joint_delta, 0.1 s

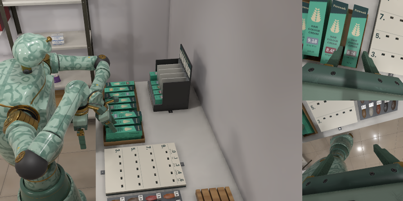R joints 137 69 -94 132 -105 132 -161, 302 -280 306, 0 0 -100, 0 -100 0, 110. L joints 88 17 -96 120 92 -115 143, 415 18 82, 42 1 -91, 2 -100 0, 54. Torso joints 331. Base. Camera 439 -1199 1140, 11 80 -60, 99 -13 1

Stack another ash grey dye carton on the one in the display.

R497501499501499497501500 L468501496492464503491497 T501 B500500500
